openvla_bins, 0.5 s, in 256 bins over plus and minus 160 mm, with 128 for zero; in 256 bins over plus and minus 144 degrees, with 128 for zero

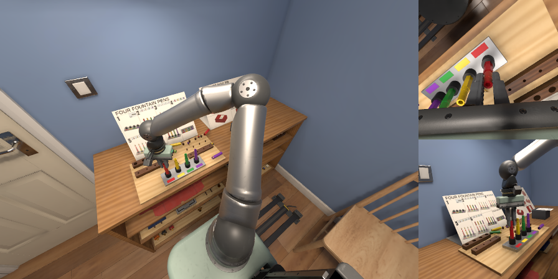R -214 123 669, 0 70 72, -100 -1 1, 13. Base. Camera 689, 0 -70 -71

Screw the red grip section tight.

128 128 128 128 165 166 23 128 128 128
